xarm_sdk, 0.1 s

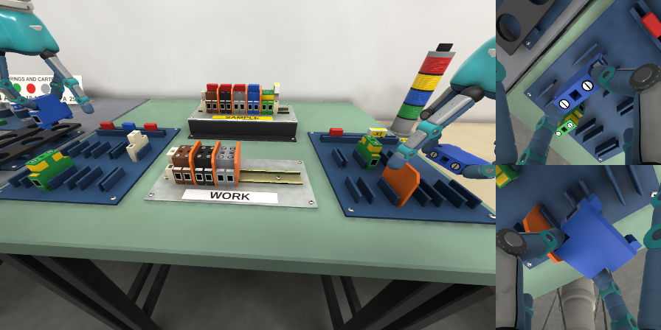R 382 -215 84, 0 0 -100, -96 -28 0, 35, tips 0 -24 123, 81 0 120, 0 24 123, -76 0 122. L 445 417 116, -2 24 -97, 100 6 0, 33, tips 0 22 122, 85 0 118, 0 -24 122, -75 0 122. Base. Head 7 36. Camera 164 11 207, 80 10 -59, 13 -99 0
right.set_servo_cartesian([381.6, -214.7, 84.2, -179.8, -0.1, -74.0])
right.set_gripper_position(238)
right.move_thumb(0.0, -24.2, 122.8)
right.move_index(80.7, 0.0, 120.2)
right.move_middle(0.0, 24.4, 122.9)
right.move_ring(-75.6, 0.0, 122.0)
left.set_servo_cartesian([445.0, 416.6, 115.5, -179.9, -13.6, 93.5])
left.set_gripper_position(222)
left.move_thumb(0.0, 22.5, 121.8)
left.move_index(84.8, 0.0, 117.7)
left.move_middle(0.0, -23.9, 122.3)
left.move_ring(-75.2, 0.0, 122.2)
base.move(0.0, 0.0, 0.0)
head.move(7.4, 36.0)

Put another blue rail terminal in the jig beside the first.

right.set_servo_cartesian([380.6, -208.9, 85.8, -179.8, -0.2, -74.0])
right.set_gripper_position(138)
right.move_thumb(0.0, -17.2, 119.9)
right.move_index(85.2, 0.0, 116.9)
right.move_middle(0.0, 14.4, 118.9)
right.move_ring(-75.5, 0.0, 122.0)
left.set_servo_cartesian([444.9, 416.7, 115.5, -179.9, -13.6, 93.5])
left.set_gripper_position(121)
left.move_thumb(0.0, -5.5, 103.8)
left.move_index(85.0, 0.0, 117.8)
left.move_middle(0.0, 18.1, 90.3)
left.move_ring(-75.1, 0.0, 122.3)
base.move(0.2, 0.0, 0.0)
